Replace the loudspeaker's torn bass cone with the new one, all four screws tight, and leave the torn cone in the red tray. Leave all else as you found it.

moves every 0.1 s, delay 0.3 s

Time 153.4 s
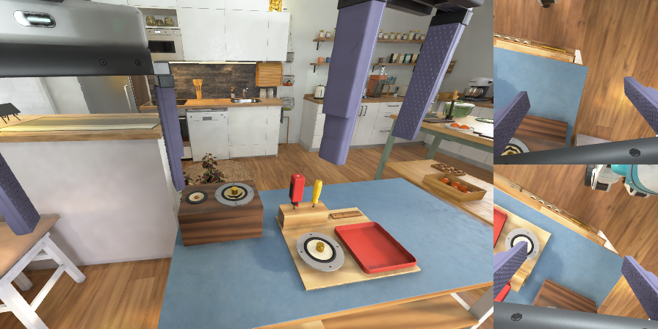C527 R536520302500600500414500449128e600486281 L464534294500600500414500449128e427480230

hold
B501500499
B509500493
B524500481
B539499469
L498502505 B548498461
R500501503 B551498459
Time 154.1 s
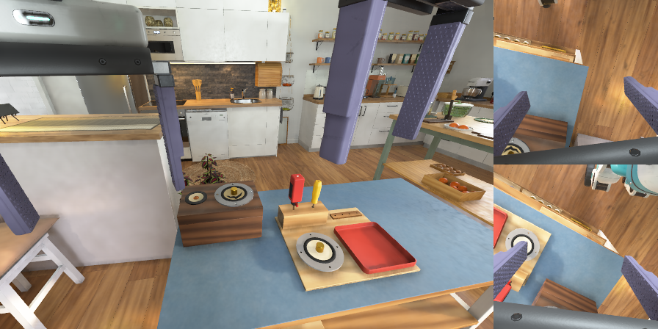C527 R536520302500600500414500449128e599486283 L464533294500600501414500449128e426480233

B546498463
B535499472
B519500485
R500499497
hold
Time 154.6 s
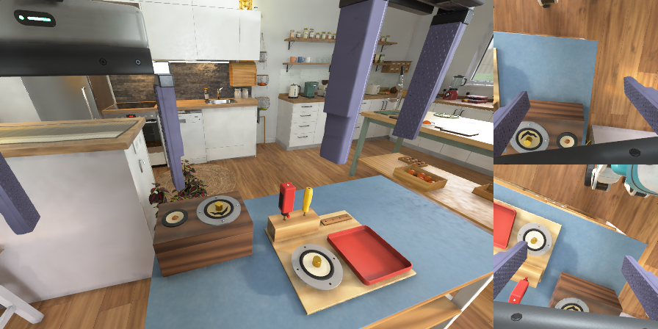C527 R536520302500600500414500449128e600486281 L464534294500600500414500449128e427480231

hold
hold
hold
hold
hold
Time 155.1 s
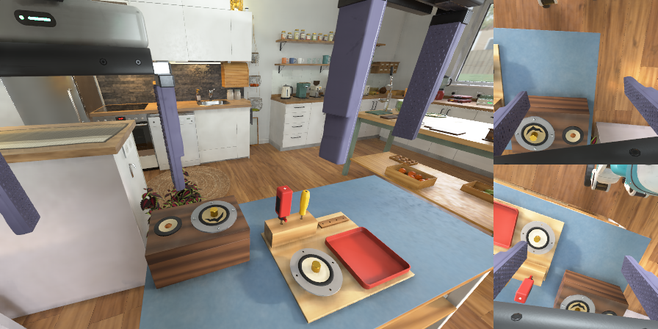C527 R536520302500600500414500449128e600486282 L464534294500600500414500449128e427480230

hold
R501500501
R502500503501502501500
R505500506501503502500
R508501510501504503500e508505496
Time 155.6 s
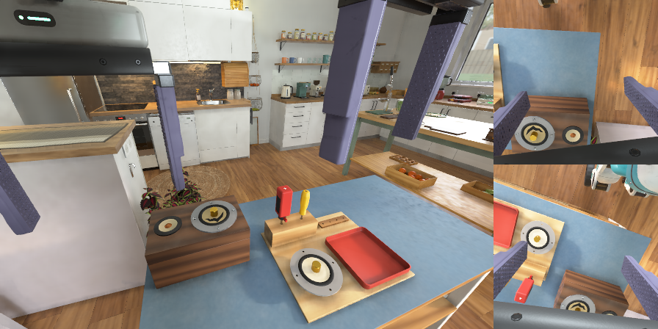C527 R536520302500600500414500449128e600486281 L464534294500600500414500449128e427480230

R511501513502506504500e511506493
R514502516503508504500e514509493
R517503519503509505500e515512494
R520504521503509506500e517514494
R523506523502510506500e519517494
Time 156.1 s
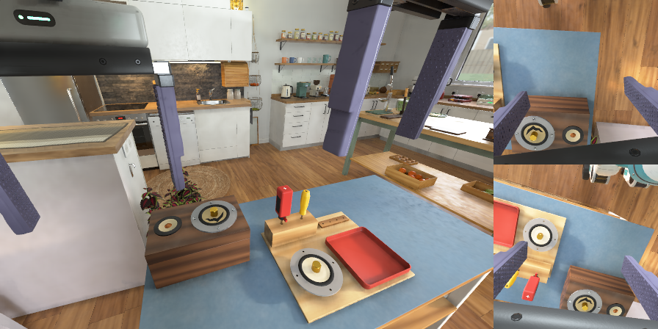C527 R540520307495600503410496457128e605490279 L464534294500600500414500449128e427480230

R525509524502511507500e519520494
R526512526503511507500e520523495
R527516527502511507500e519525496
R527520527501511507500e518527498
R525523527501510506500e517529500
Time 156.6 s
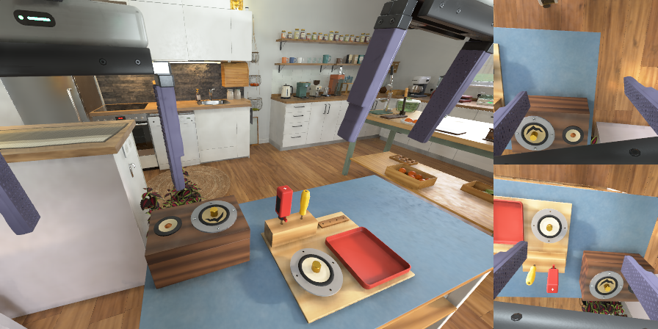C527 R552524320483598509404486474128e616500276 L464534294500600500414500449128e427480230

R522527527501509506500e514530503
R518531528501508506500e512532505
R514534528500506505500
R509536527500505503500
R503537527500503502500e503529514
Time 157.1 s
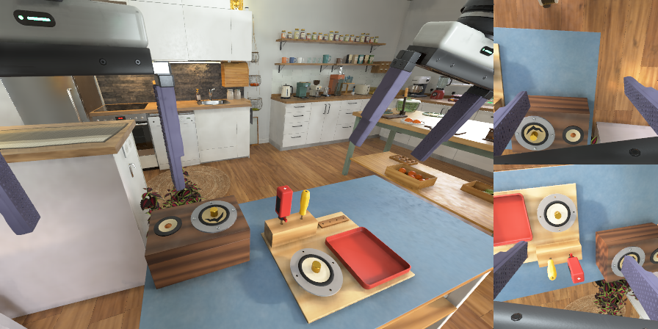C527 R565537335471595514404472492128e624517278 L464534294500600500414500449128e427480230

R497537526500501502500e500530518
R490536525e496529522
R486535524501499499500e494525522
R481532523502497498500e491519523
R478528521503496497500e490514523
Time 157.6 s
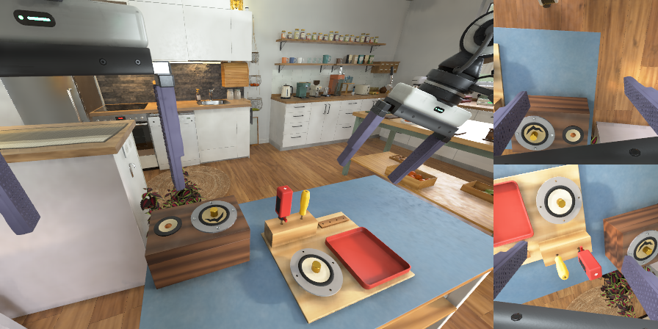C527 R567557350466593515406466498128e625534286 L464534294500600500414500449128e427480230

R476525521504496496500
R475521520504495495500e486510523
R475518518505494494500e485505522 Le499499500
R476514517506494494500e484502519
R476510517507494493500e485498519 Le500502500
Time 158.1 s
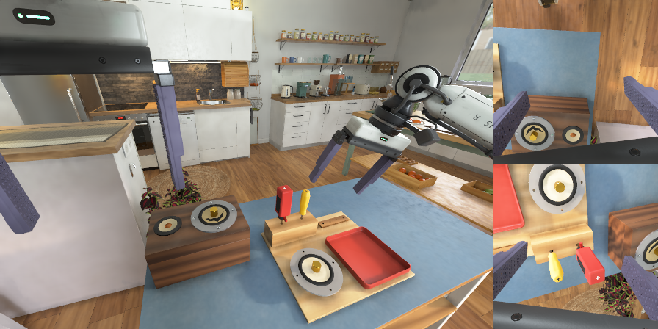C527 R556573362469594517405471490128e618542299 L464534294500600500414500449128e427479230

R478509515507495493500e485495515
R481505514507495494500e487495513
R484504512506495494500e487494512
R487502510506496494500e489494510
R488500509506496495500e491495508
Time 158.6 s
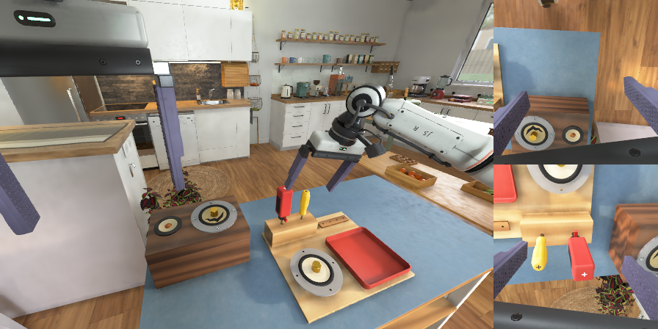C527 R543579371479594525404485477128e610541309 L464534294500600500414500449128e427480230

R490499508505496496500e493495506
R493499507504497497500e493493505
R495499505503499497500
R497499503502499498500
hold
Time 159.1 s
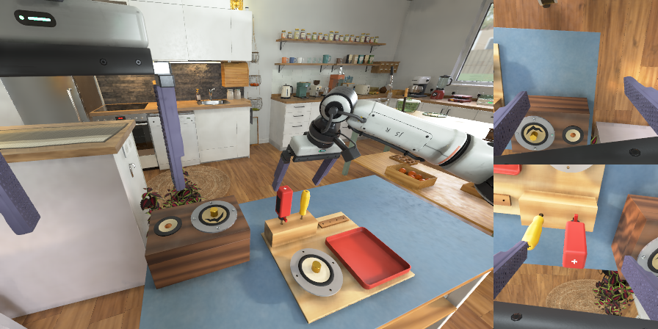C527 R536580376486593533405497468128e605538313 L464534294500600500414500449128e427480230

R500500501
hold
hold
hold
R500500499500500500460
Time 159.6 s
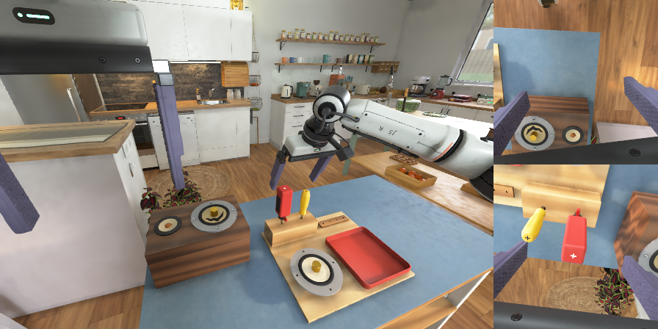C527 R535579377488593535406500467128e604537314 L464533294500600500414500449128e427480230

R500500499500500500460
R500500500500500500460
R500500500500500500460
R500500500500500500476
hold
R500503501
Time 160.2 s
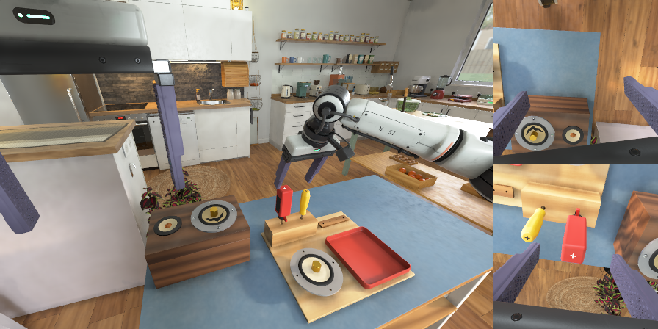C527 R535579377488593535406500467077e604537314 L464533294500600500414500449128e427480230

R499509504
R498519507
R496530511
R496538514
R495541515
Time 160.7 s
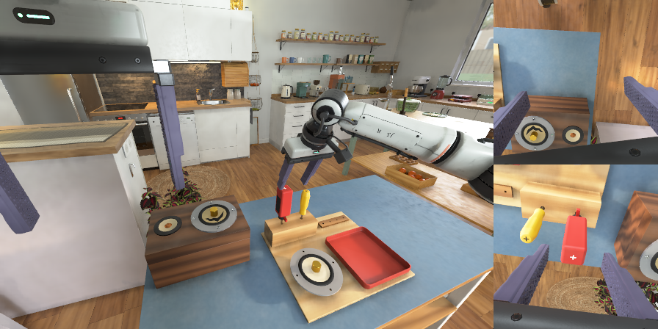C527 R535583379488593535406500467072e604538315 L464533294500600500414500449128e427480230

R495541515501500500500
R495540515
R496534513
R498524509e495503504
R499514505
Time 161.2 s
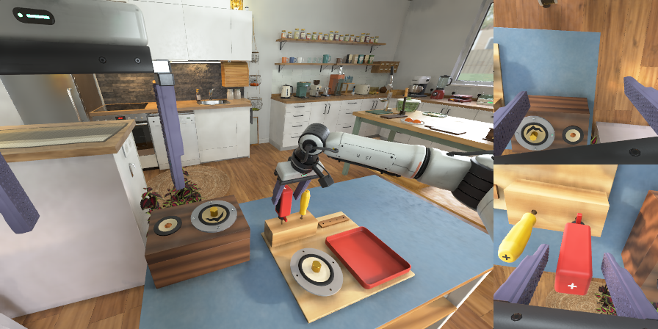C527 R532605387488593535406500467072e600543318 L464533294500600500414500449128e427480230

R499505502
hold
R500500500
hold
R500500500500500500460 L500501501501501500460
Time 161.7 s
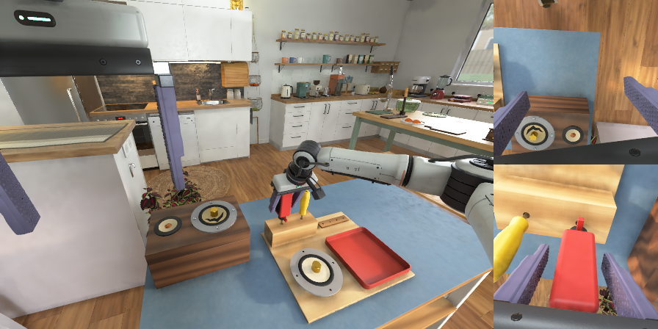C527 R531613389488593536406500467072e598545319 L464534294500600500414500449128e427480230

R500500500500500500460 L499503503503502500460
R500496500500500500460 L498507506506505500460
R500487500 L497511511510508500500
R500476500500500500460 L496513514513510500500
R499463500500500500490 L496514515515510500471
R499453499500500500490 L497514514515511500500
R497448498501499500490 L497514514515511500500e483503487
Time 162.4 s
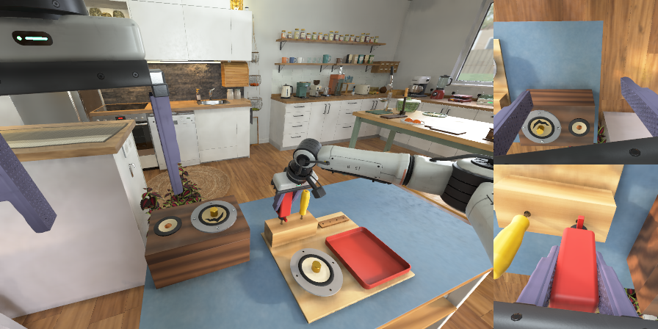C527 R531610389488593535406500467041e598544319 L463538298500599512409505458098e421480226

R490451494500496500500 L497513515515511500500
R476458486500492500500 L497513515515511501500
R463467479500489500500 L496514514514511501500
R456477474500486500500e482488509 L496514514514511500500
R453483472500484500500e482488508 L497513514515511500500
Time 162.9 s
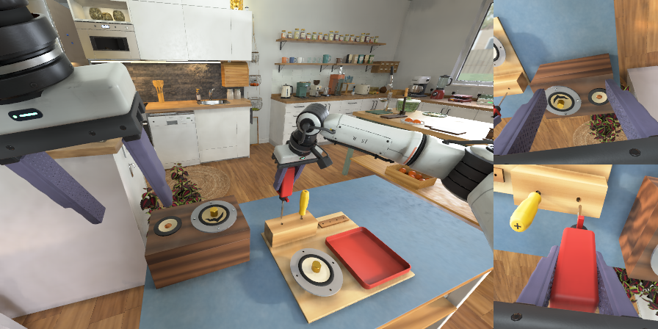C527 R528585387486593535407500463041e595537320 L461545306505592539403514481080e411483220

R452485471500484500500 L498512514515510500500
R452486471500484500500 L498512514515510500500
R451487471500484501500 L497513514515511500500
R452490470500484500500 L497513513514511500500e487510495
R452491470500484500500 L498512512514511500500e488510497
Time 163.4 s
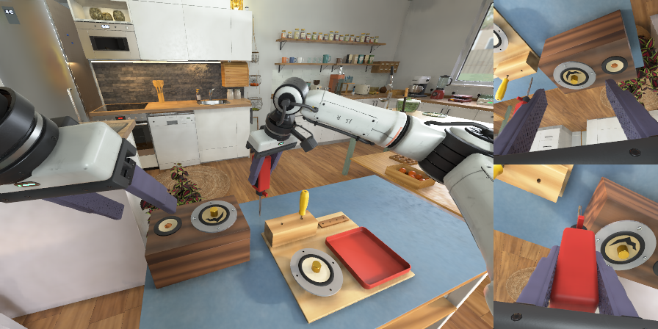C527 R503574372478593530421501439041e584532325 L459553314514578561401514505080e402488216

R452492471500484500500 L499511512515511500500e485515500
R452492471499484501500 L498512512515511500500e480525503
R459493475499486501500 L499513514515511501500
R471495481500490500500 L501514517515511501500
R483497489500494500500 L506516524513509500500
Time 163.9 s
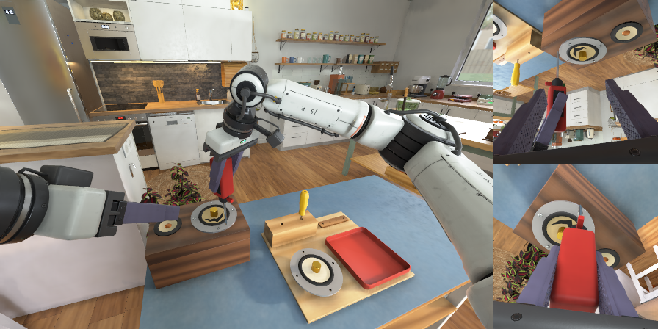C527 R477569356470593522443501418041e566528329 L458560321529559575405509529080e393497215

R493498496 L512519532508506500500
L517521538505503500500
R502499500500500501500 L520520539
L516517535
L508512528
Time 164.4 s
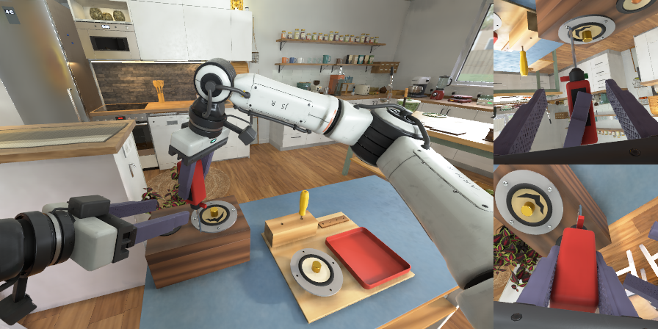C527 R466568349468593517454500411041e559527330 L462569335541543580411501546080e387520229

R500499500 L500507520
L493502512
L491499506
L493499503
L498498499
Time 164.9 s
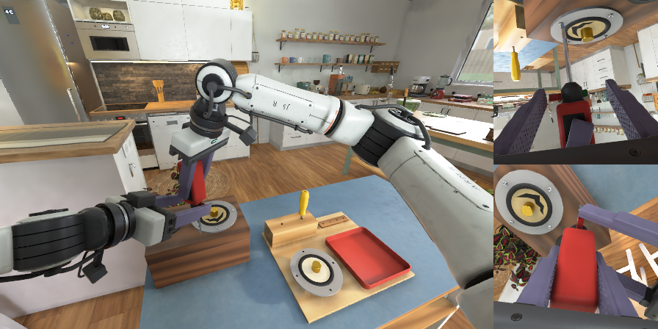C527 R466568349467593517454500411041e559527330 L467577350542542580411501546080e392526240

L504498493
L502494484
L491486473
L481481464
L476481460499499500500e485475458
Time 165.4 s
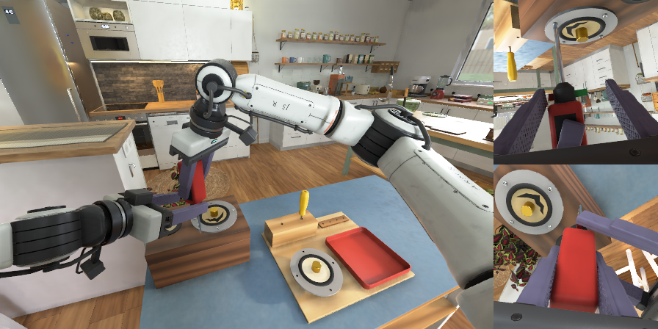C527 R466568349467593517454500411041e559527330 L465576349542542581411500546080e391525238

R502499502501501500500 L471485463498496500500e488476456
R506500509501503500500 L463493468496492501500
R511502519500505500500 L456500473495488501500
R518504530499509500500 L452504477495486501500
R524505538500511500500 L450507479494485501500
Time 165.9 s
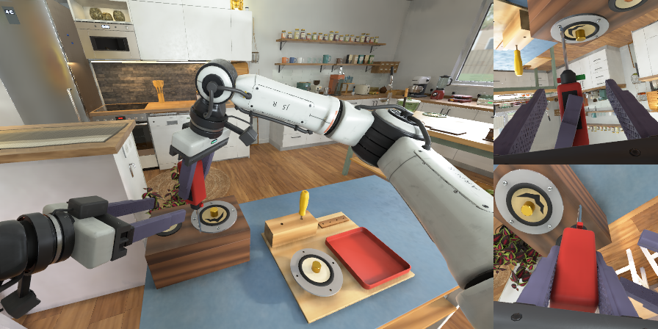C527 R466568350467593518453500411041e560527330 L453567330538543582409501541080e383515216

R527505542500512500500 L449507479493484500500e494502467
R527506543500513500500 L449507479494484500500e493511468
R526506541501513500500 L449507479494484501500e493515470
R522505534501511499500 L449507478493484501500e495514472
R516502524501508500500 L449507477494484501500e497514474
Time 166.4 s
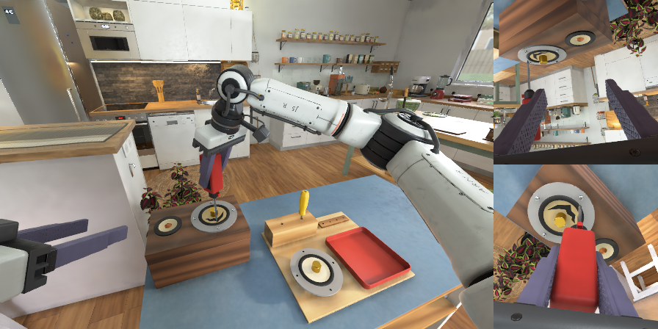C527 R478570369471593522438499422041e566530330 L427570317514552584401503515080e378517196

R508500514501504500500 L450507478494484501500e497516477
R503499506 L451506478494485501500e499512479
L458505481495487501500e501506485
L471503487496491501500
L484502493498494501500
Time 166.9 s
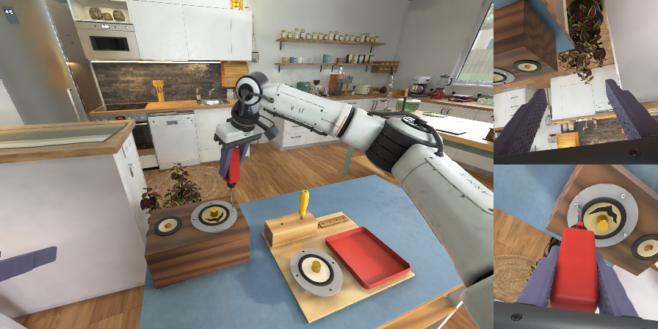C527 R486573383475593527427500432041e567531330 L399573305490561579401502485080e377525182

L493501497499497500500
hold
hold
hold
hold
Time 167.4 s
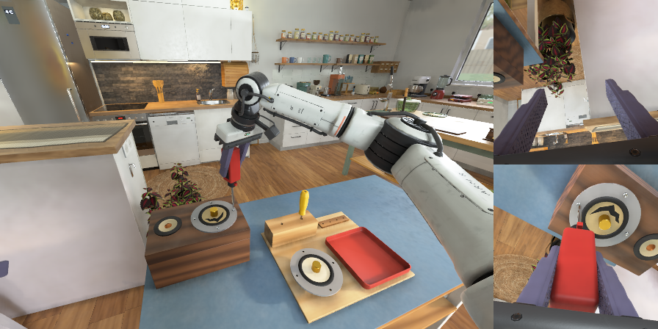C527 R486573383475593528427500432041e567531330 L388575300480565574404501473080e377526179

R499502501
R499506503
R499508504
R499508504
R499507502
R499505500
